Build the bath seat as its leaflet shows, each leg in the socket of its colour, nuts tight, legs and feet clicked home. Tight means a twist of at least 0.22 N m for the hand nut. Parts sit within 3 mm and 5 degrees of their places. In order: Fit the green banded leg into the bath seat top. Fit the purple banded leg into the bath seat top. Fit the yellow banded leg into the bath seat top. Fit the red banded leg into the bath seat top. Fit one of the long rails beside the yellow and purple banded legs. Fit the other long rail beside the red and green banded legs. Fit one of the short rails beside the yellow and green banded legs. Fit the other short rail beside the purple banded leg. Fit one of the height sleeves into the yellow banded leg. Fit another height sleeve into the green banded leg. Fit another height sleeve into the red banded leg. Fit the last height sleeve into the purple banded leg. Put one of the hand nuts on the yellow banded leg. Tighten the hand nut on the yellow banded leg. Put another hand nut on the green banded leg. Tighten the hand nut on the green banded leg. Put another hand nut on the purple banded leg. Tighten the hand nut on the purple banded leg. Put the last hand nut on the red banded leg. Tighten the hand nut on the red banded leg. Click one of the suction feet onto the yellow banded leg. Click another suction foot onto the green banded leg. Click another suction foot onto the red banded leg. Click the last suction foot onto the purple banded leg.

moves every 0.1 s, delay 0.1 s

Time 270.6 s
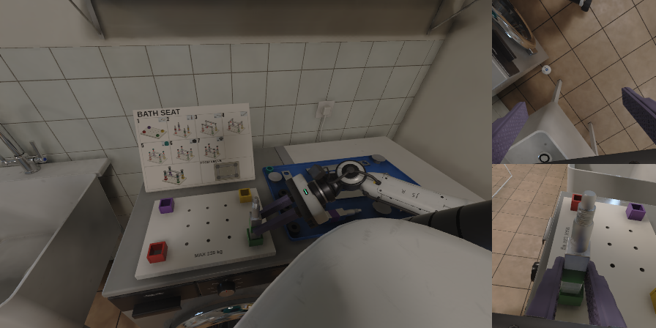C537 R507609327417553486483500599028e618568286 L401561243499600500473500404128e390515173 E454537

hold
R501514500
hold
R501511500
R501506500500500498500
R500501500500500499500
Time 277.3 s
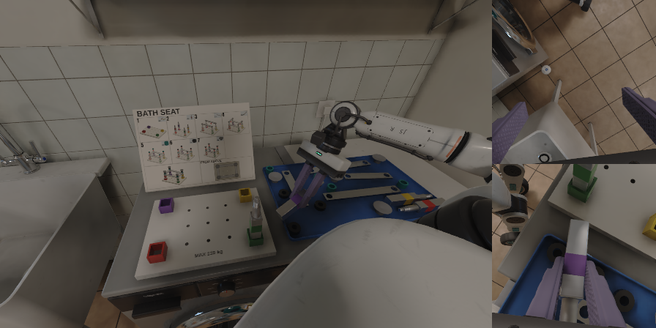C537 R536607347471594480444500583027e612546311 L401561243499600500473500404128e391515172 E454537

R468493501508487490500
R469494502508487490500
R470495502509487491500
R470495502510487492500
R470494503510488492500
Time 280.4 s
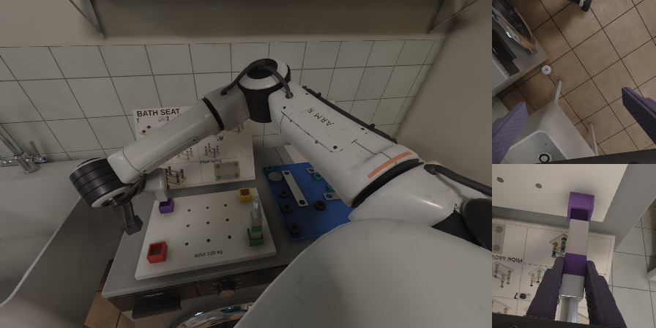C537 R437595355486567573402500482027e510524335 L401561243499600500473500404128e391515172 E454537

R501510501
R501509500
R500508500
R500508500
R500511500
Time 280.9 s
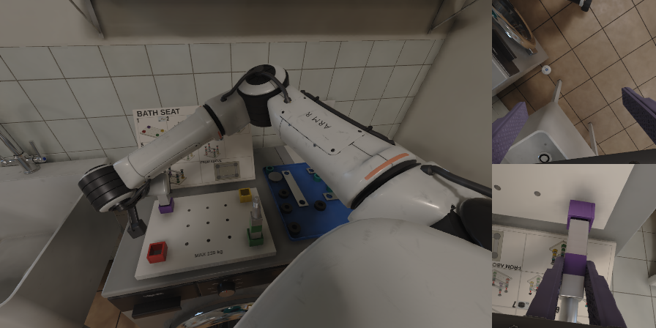C537 R437600355486567573402500482027e510527335 L401561243500600500473500404128e391515172 E454537

R500513500
R500512500
R500511500
R500512499499500500500
R500512499498500500500
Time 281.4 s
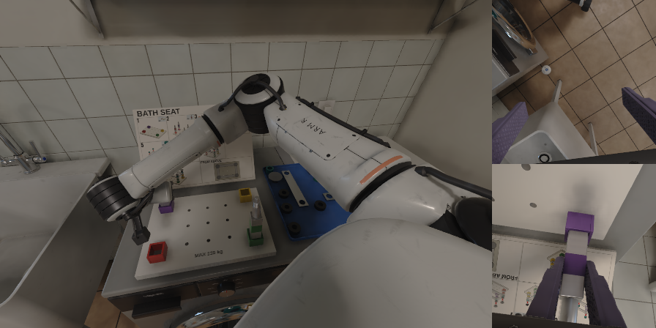C537 R437607355486567573402500482027e509531335 L401561243499600500473500404128e391515172 E454537

R501513499497500499500
R501517498496500499500
R501518498
hold
hold
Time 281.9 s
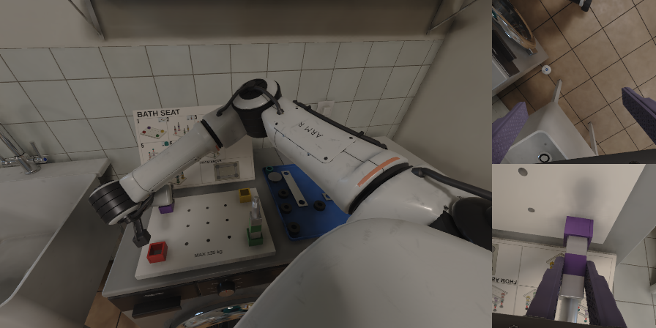C537 R437608356487567573402500482028e508532336 L401561243499600500473500404128e390515173 E454537

hold
R501509500498500499500
R501502500499500500500
R501499500500500500500
R501497500
R501496500
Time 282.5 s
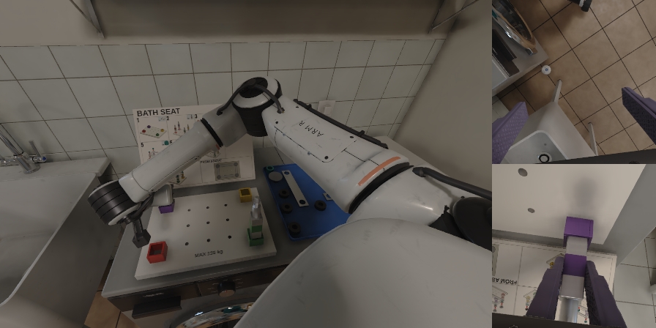C537 R437608355487567573402500482028e509531335 L401561243500600500473500404128e391515172 E454537

hold
hold
R500497500500500500515
hold
hold
R501498500
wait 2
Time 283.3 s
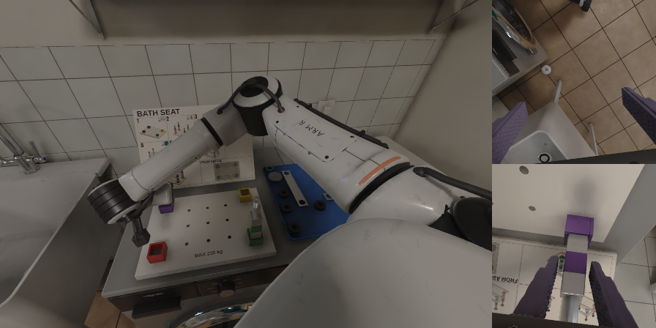C537 R437607356487567573402500482043e509531335 L401561243499600500473500404128e390515172 E454537

R501495495
R503487485
R504478476
R507472469
R518475478500505500500
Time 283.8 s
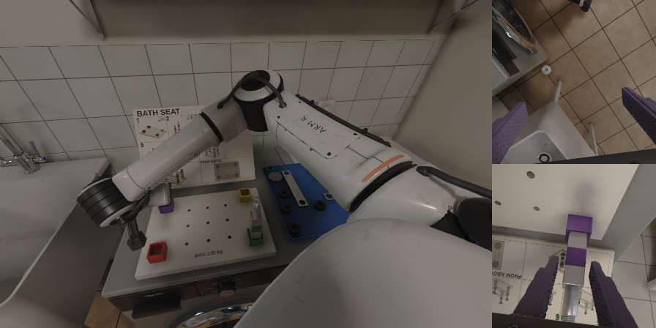C537 R439600348487567573402499482043e508525334 L401561243500600500473500404128e391515172 E454537

R536485498501513500500
R546494513501518501500
R547498518501519501500
R544499518501519501500e515491505
R540499517500519502500e515489504
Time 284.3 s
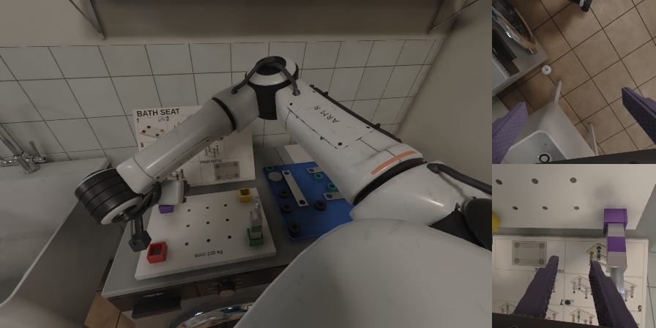C537 R459594350504566575400498508043e516522337 L401561243500600500473500404128e390515172 E454537

R538500516500519502500e513491503
R537501515500519502500e513489502
R534500514500519503500
R532500513500519504500
R532501513500519504500
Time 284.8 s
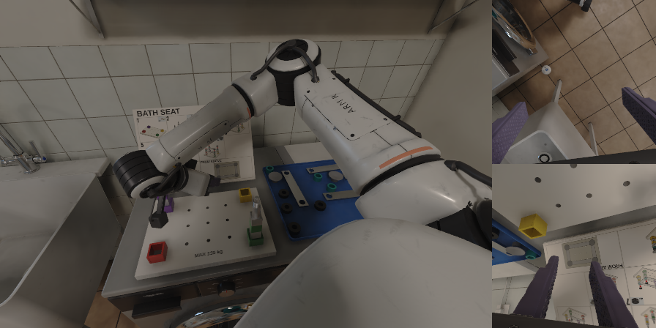C537 R479593358527567569410492542043e525518340 L401561243500600500473500404128e391515172 E454537

R531502512500519504500
R529502511500518504500
R528501511500518504500
R528501510499518504500
R527502510499518505500
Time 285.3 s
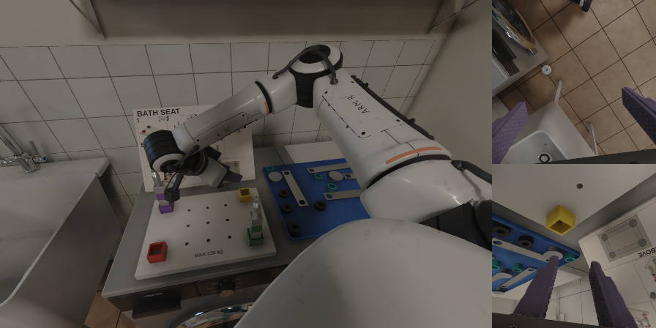C537 R496594364543570556431486571043e536521343 L401561243500600500473500404128e391515172 E454537

R526502509500518505500
R526501508500518505500
R525501507500518506500
R524502507500517506500
R524502507500517506500
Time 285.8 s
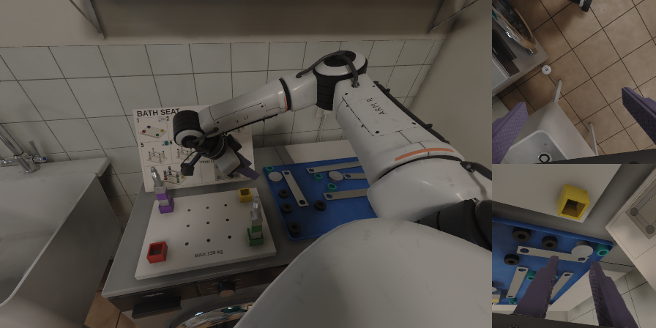C537 R510595369552576539461480590043e548523344 L401561243500600500473500404128e391515172 E454537

R524502507500518506500
R523502506499518506500
R522503505499517506500
R522502505500517506500e521500497
R522502505500517506500e520502497
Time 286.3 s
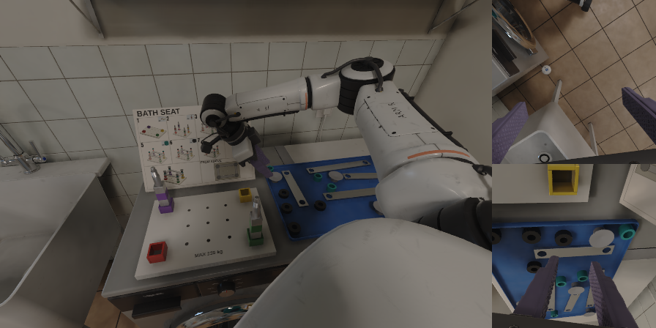C537 R523597372552583521495479598043e561525344 L401561243500600500473500404128e391515172 E454537

R521502505500518506500e520505497
R521503504500518506500e521505496
R521503503500517506500
R520502503500517506500
R520502503500517506500
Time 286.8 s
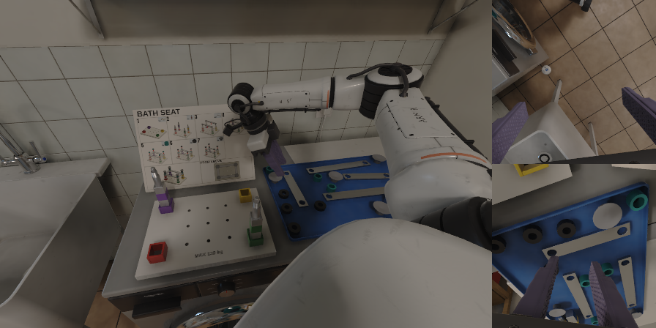C537 R534598374546589503530481593043e572528341 L401561243500600500473500404128e390515172 E454537

R520502503500518506500
R520503502500518506500
R520502501500517506500
R520502501500517506500
R519502502500518506500
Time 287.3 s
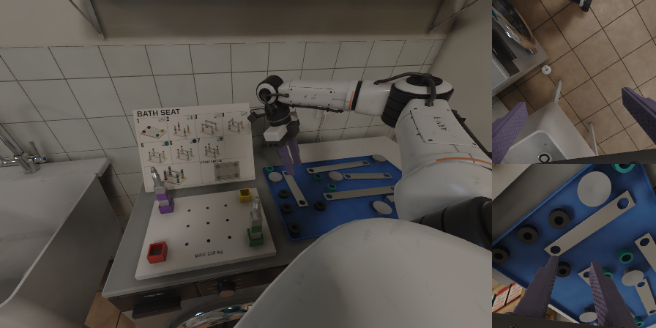C537 R545599376534594490561486578043e584532337 L401561243500600500473500404128e390515172 E454537

R519502502500518505500
R520502501500517505500
R520502500500517505500
R520502500501518505500
R520503500501518504500
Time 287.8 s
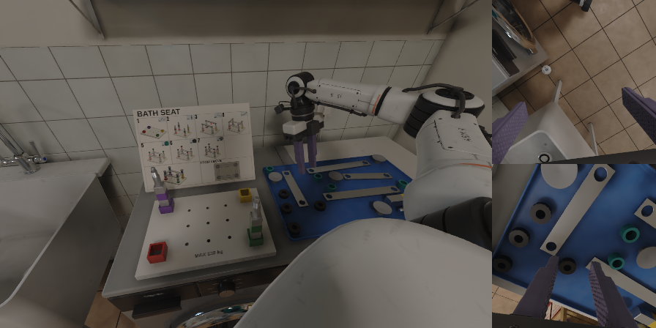C537 R556600376519596481585494553043e593536331 L401561243500600500473500404128e390515172 E454537

R519503500500518504500
R519502500500518504500
R520502499500518504500
R521502499500518504500
R521503499500518504500
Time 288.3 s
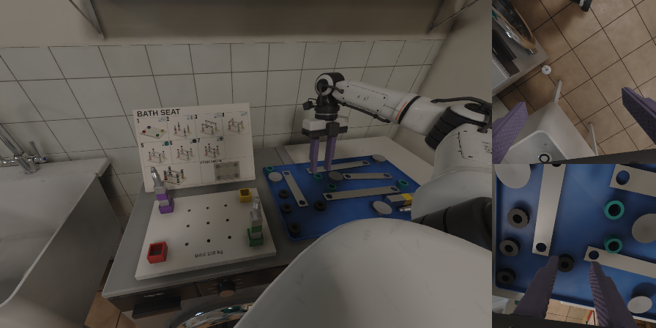C537 R567602376503597477598502520043e602541324 L401561243500600500473500404128e390515172 E454537

R521503499500518503500
R521502498500518503500
R522503498499518502500e510510487
R522503498499519502500e509512488
R522503497499519502500
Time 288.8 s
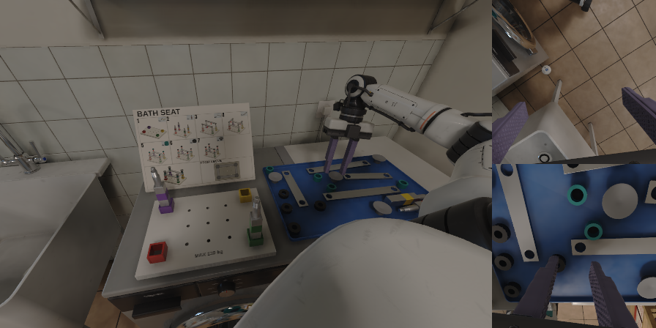C537 R579603375489597478599508486043e608546317 L401561243500600500473500404128e390515172 E454537

R523503497500518502500
R524503497499518501500
R524503497499518501500e509501486
R524503496499518500500e509499486
R525503496499519500500e508501488
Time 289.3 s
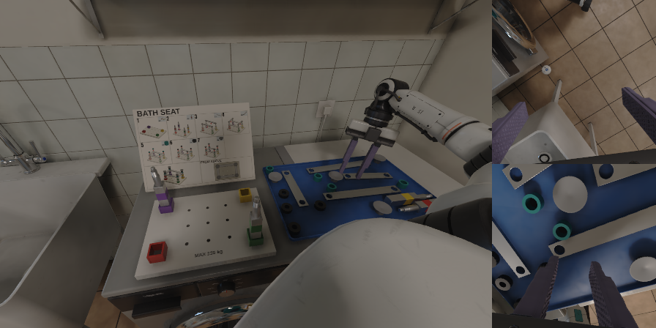C537 R593605373478596483585510449043e613548310 L401561243500600500473500404128e391515172 E454537

R526504496499519500500e508499487
R527504495499518500500e508497488
R528504495499518499500e507498489
R529505495498519499500
R531505495498519499500
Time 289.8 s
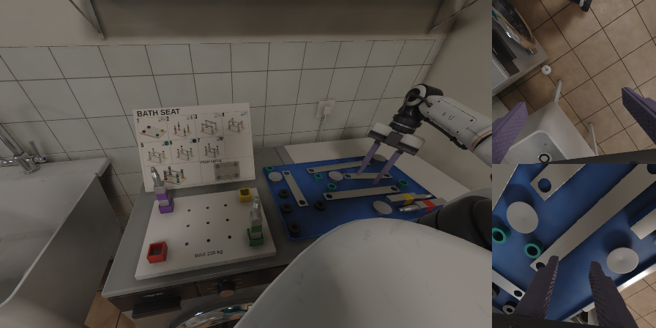C537 R606607371474596489565509424043e617547303 L401561243500600500473500404128e390515172 E454537

R532506495498518498500
R533507494498518498500
R535507494498518498500
R535508495498517497500
R534508495498515497500
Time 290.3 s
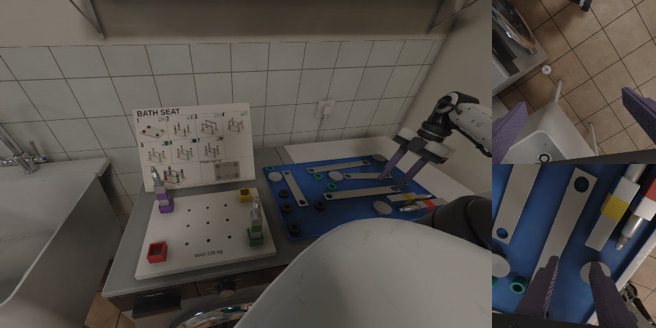C537 R625610368474596494535504406043e618547301 L401561243500600500473500404128e390515172 E454537

R530508495498512497500
R524508497498510498500
R516506499499506498500
R507503499
Re500505499
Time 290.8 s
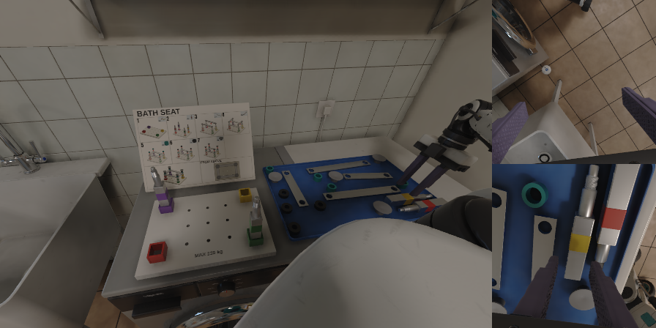C537 R637614366476597496517500401043e617546303 L401561243499600500473500404128e390515172 E454537

R500500500500500500500
hold
R500500500
R500499500500500500490
hold
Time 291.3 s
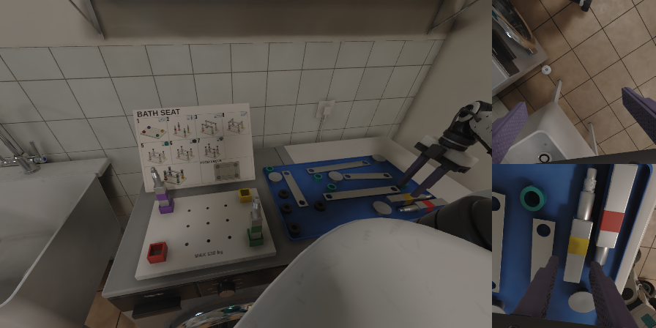C537 R637614366476597496517500401043e617548303 L401561243500600500473500404128e390515172 E454537

hold
hold
hold
hold
R500506500500501500500
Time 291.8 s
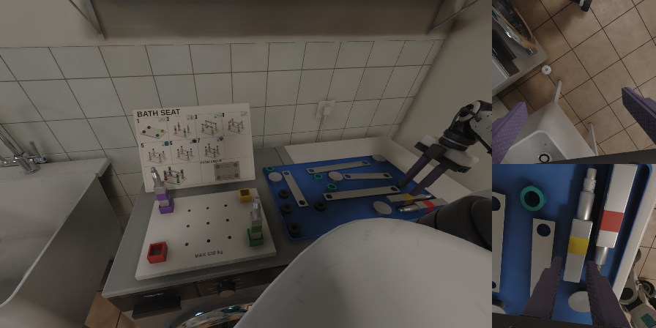C537 R638614366476597496517500401033e617548303 L401561243500600500473500404128e390515172 E454537

R500517499
R500523498500501500500
R500522498500501500500
R501518499
R500513500
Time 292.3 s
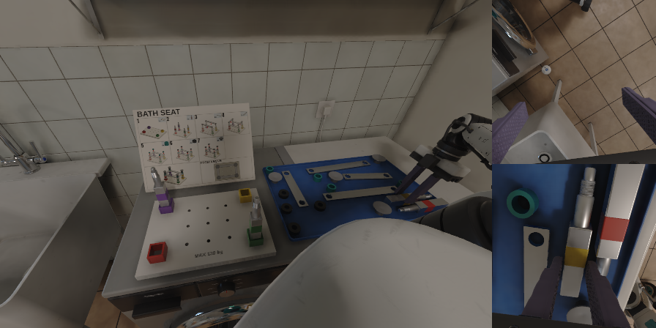C537 R638624365476597496515500401033e616551303 L401561243500600500473500404128e390515172 E454537

R500508501
R500505500
R500503500
hold
hold
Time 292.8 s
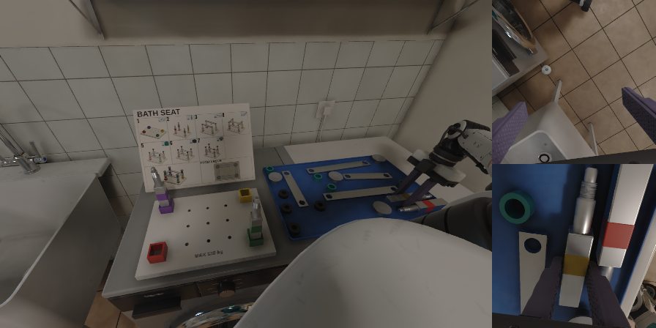C537 R637627365476597496515500401033e616552304 L401561243500600500473500404128e390515172 E454537

hold
R500500500500500500468
hold
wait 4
R500492500
R500480500
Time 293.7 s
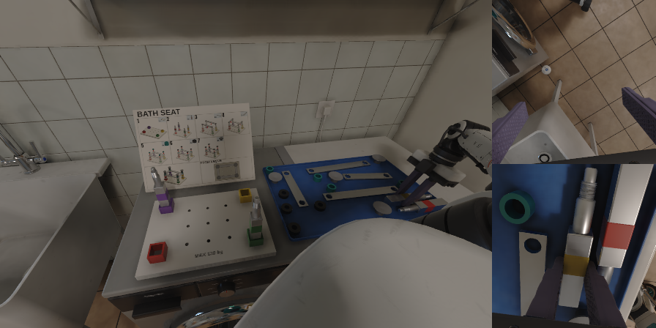C537 R637627365476597496515500401027e616551303 L401561243499600500473500404128e390515172 E454537

R497474501499496499500
R491476503498490497500
R485481506498484496500
R482485506498482495500
R481488507499482496500e498497504
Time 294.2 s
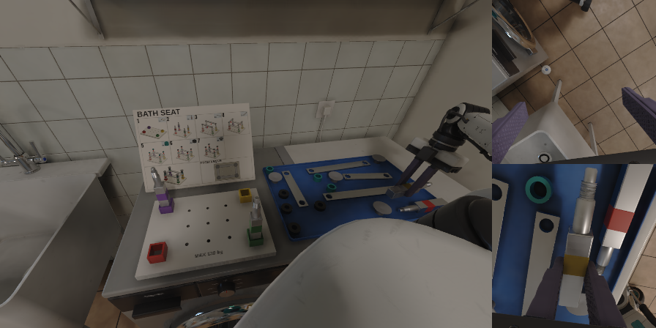C537 R633615367482598491532497405027e616546304 L401561243499600500473500404128e390515172 E454537

R482490507499482496500e497500505
R483491507499481496500e497496506
R483491507499481496500e497494505
R483492507500482497500e497498507
R483493507500482497500
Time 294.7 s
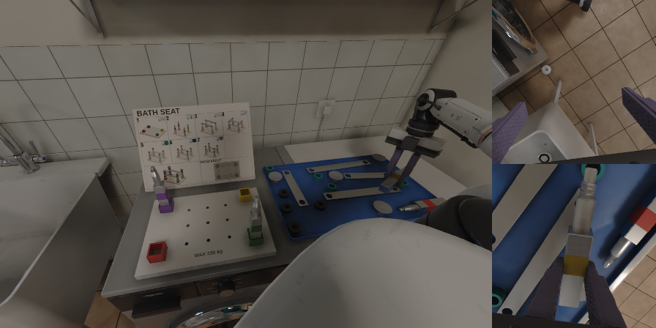C537 R623609371495599485562491422027e615544307 L401560243499600500473500404128e391515172 E454537

R484494507500482497500
R484494508500481497500
R484494508501481498500
R484494507501482498500
R484494507501482498500
